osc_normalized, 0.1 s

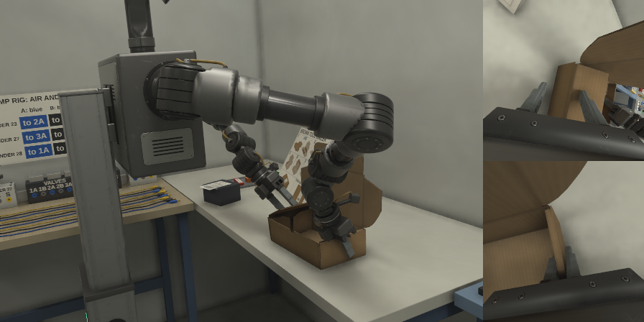R 507 -201 28, 45 1 -89, 5 -100 1, 10. L 486 80 85, 46 -49 -74, 6 -82 57, 63. Base. Camera -185 -1114 540, 39 90 -21, 91 -41 -7

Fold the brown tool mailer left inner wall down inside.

[0.000, 0.000, 0.000, 0.000, 0.000, 0.000, 0.85, 0.001, -0.070, 0.013, 0.063, 0.001, 0.000, -0.05, 0.000, 0.000, 0.000]
